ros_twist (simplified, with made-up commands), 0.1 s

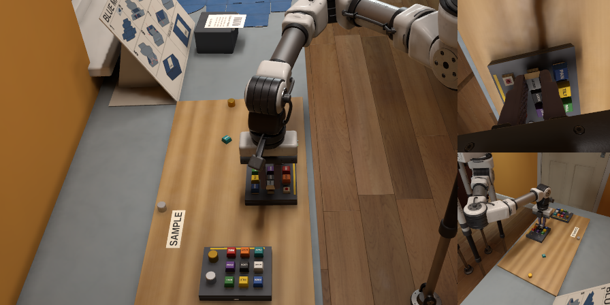R 600 48 60, 0 0 -100, 100 -1 0, 17. Base. Camera 570 855 885, 10 -73 -67, -99 -5 -9

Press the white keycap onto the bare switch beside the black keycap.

twist: {linear: {x: 0.008, y: 0.004, z: -0.033}, angular: {x: 0.00, y: 0.00, z: 0.00}}
gripper: {position: 0.000}
cmd_vel: {linear: {x: 0.000, y: 0.000}, angular: {z: 0.00}}
